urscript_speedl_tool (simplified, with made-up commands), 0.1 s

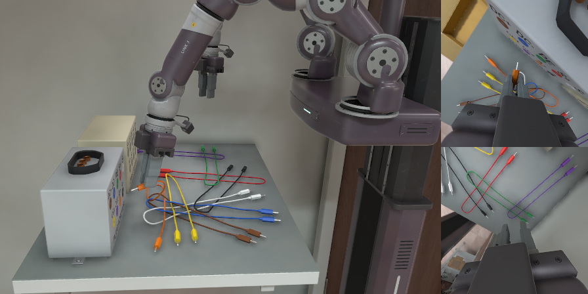R -35 289 1304, -3 100 -4, -78 0 63, 25. L -153 396 841, -19 97 -12, -57 -1 82, 12. Base. Camera 524, 1 34 94, 100 -4 0

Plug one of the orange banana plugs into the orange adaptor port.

right: speedl(in_tool([0.000, 0.000, 0.000, 0.00, 0.00, 0.00]), a=5)
right: rq_move(187)
left: speedl(in_tool([-0.015, 0.062, 0.025, -0.33, 0.18, 1.19]), a=5)
left: rq_move(255)
set_base([0.000, 0.000, 0.00])
